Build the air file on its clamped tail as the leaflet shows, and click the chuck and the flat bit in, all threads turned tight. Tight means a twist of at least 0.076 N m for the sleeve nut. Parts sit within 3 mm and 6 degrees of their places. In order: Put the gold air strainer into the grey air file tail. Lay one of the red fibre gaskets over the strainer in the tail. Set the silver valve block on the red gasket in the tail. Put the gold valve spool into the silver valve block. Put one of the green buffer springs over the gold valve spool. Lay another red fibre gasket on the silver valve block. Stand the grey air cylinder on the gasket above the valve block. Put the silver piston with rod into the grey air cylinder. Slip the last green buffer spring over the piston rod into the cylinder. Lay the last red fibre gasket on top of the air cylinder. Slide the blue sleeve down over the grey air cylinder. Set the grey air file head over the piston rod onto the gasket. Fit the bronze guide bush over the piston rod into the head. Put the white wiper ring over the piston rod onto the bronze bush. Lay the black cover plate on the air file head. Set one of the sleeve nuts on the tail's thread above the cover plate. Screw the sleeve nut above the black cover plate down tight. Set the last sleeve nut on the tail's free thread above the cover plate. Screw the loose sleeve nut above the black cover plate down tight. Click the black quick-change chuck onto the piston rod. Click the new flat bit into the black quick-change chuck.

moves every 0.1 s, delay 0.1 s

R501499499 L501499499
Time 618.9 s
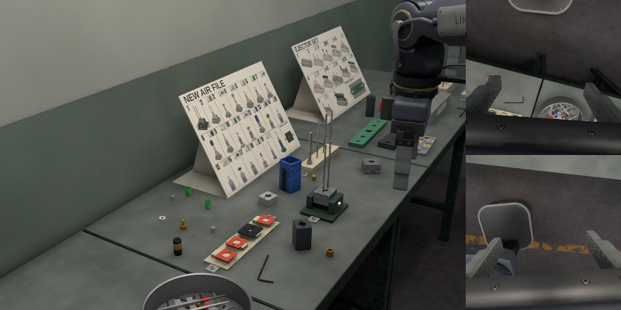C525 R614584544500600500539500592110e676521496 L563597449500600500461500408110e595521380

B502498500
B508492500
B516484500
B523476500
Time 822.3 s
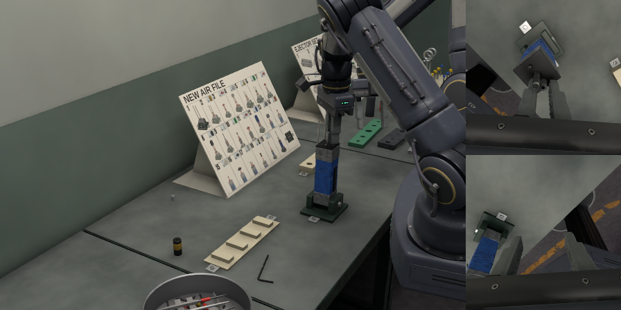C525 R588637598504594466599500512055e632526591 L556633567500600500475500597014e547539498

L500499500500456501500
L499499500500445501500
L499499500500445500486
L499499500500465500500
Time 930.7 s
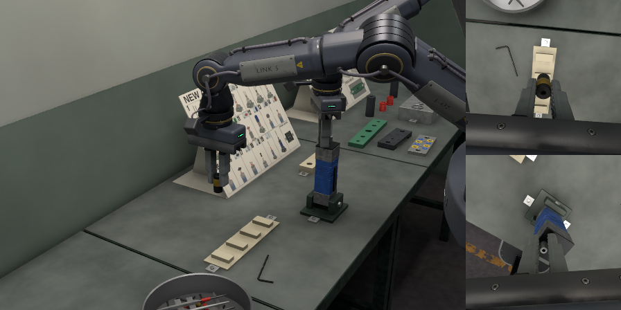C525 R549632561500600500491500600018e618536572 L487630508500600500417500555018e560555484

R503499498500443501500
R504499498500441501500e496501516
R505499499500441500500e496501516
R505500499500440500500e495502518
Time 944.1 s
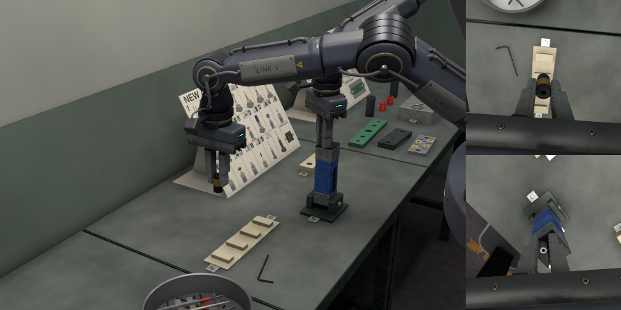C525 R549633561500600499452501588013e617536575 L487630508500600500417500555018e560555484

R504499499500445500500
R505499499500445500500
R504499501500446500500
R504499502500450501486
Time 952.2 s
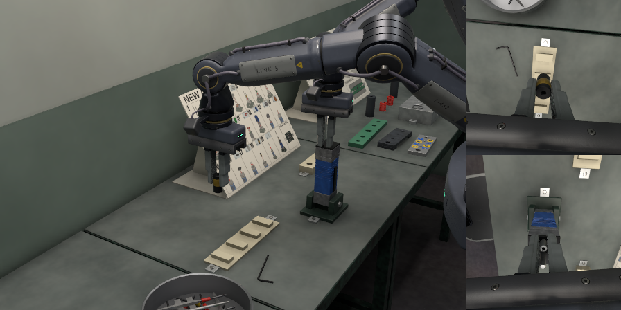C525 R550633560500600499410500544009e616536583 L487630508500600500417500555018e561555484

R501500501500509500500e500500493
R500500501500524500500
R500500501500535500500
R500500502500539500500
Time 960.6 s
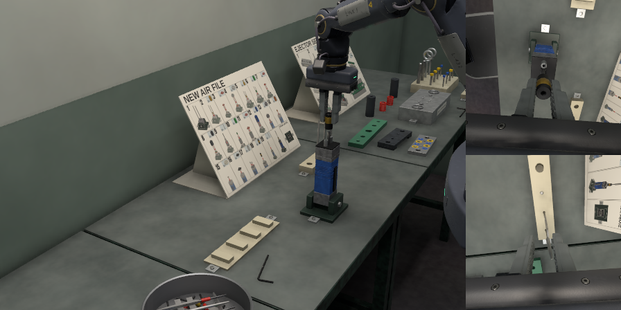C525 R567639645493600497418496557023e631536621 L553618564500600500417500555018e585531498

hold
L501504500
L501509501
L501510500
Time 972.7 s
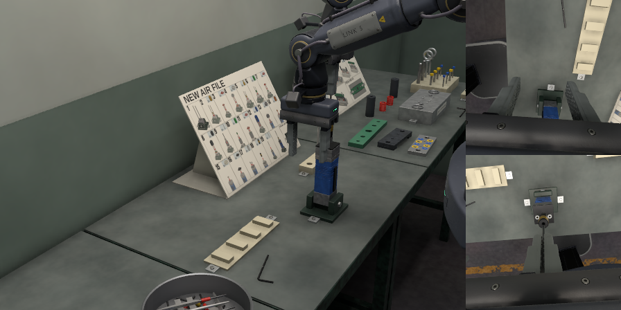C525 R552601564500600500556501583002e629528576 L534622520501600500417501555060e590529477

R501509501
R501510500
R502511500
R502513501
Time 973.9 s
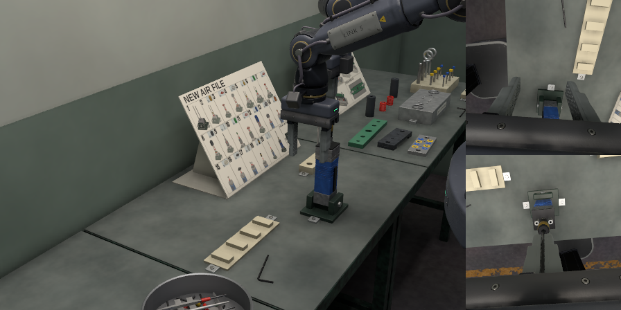C525 R552609564499600500556501583002e627529575 L535622520501600500417501556060e589529478

hold
R502509501
R502503501e499501496
R502499500
R502496500
hold
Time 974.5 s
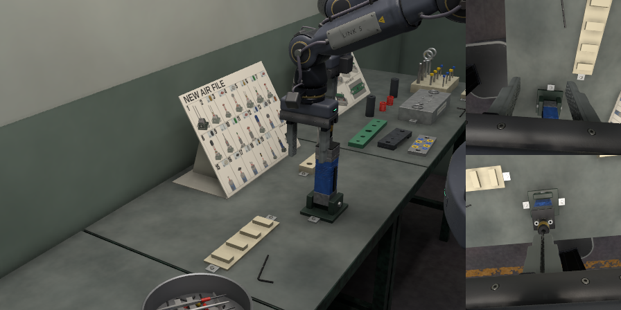C525 R552609565499600500556501583002e628529574 L534623521501600500417501555060e590529478

hold
R502497500
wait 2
R502499500
R502501500500500500524
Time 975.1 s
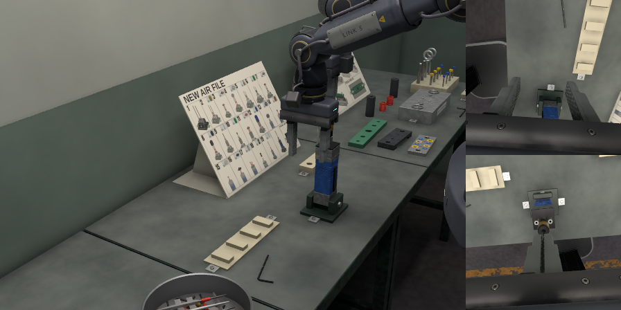C525 R552609564499600500556500583002e628529574 L534622520501600500417501556060e590529477

R501502500
hold
hold
hold
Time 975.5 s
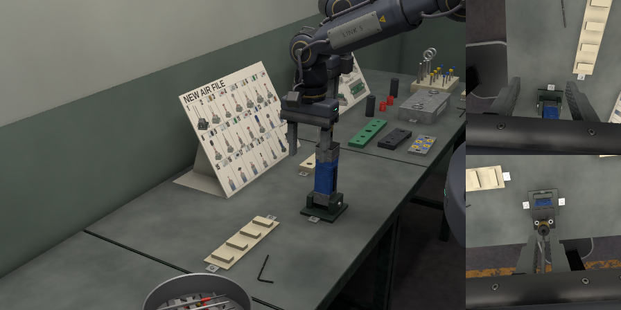C525 R552609564499600500556500583022e628529574 L535622520501600500417501556060e590529477

hold
R501499502
R494489506
R487477512
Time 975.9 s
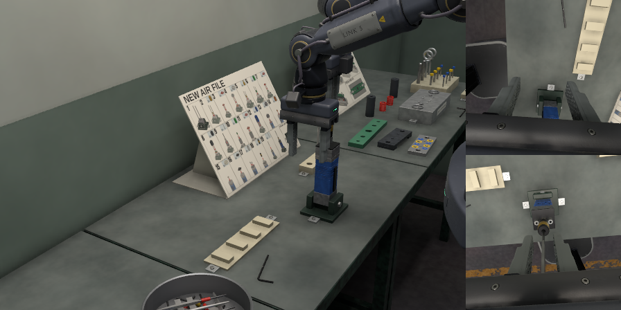C525 R552609565499600500556500583026e628529574 L534622520501600500417501556060e590529477

R486469522
R489466531500500500534
R495465537
R505468538
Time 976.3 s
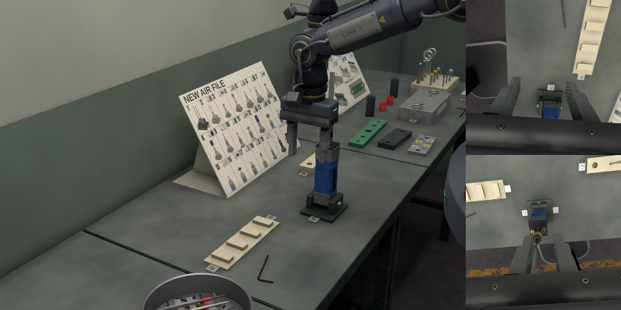C525 R546595575499600500556500583026e625530578 L534622521501600500417501556060e590529477

R521473534
R534481527
R538489518
R532496510
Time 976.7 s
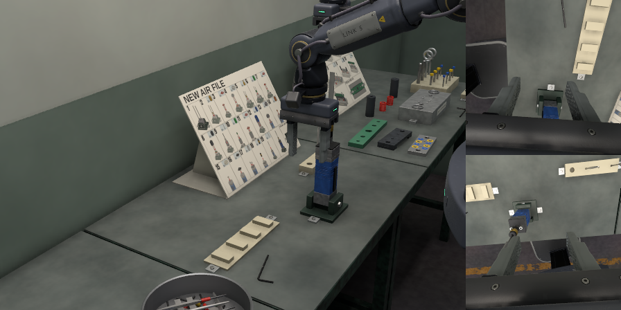C525 R557585589499600500556501583060e634525586 L535622521501600500417501556060e590529477

R519499504
hold
hold
hold
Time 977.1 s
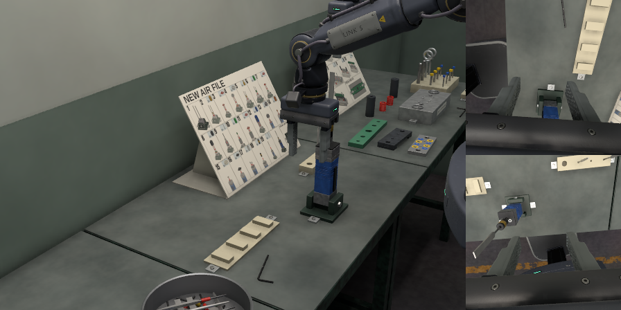C525 R563585590499600500556500583060e642521589 L534622521501600500417501555060e590529477

hold
hold
hold
hold
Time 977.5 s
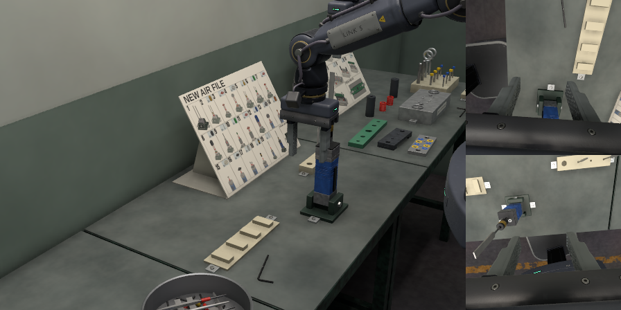C525 R563585590499600500556500583060e642521589 L535622521501600500417501556060e590529477

hold
hold
hold
hold
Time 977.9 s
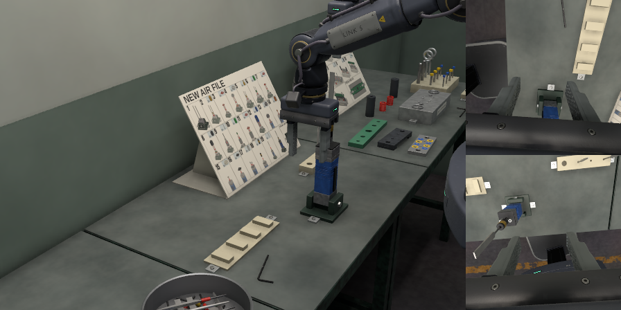C525 R563585590499600500556500583060e642521589 L534622521501600500417501556060e590529477

done
